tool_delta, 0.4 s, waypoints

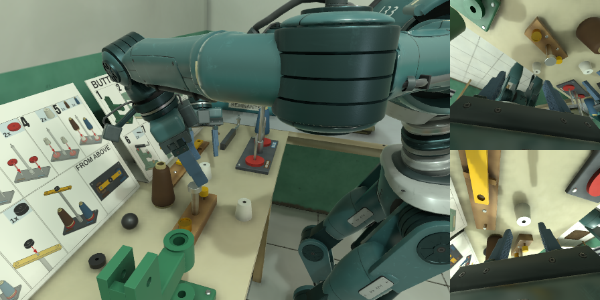R -45 372 713, 11 89 -44, 97 0 24, 53. L -44 264 456, 44 89 10, -22 0 97, 76. Base. Camera 445, 1 45 89, 100 -3 0

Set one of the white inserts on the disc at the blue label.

R518500537500499500492 L500500500 B500500500
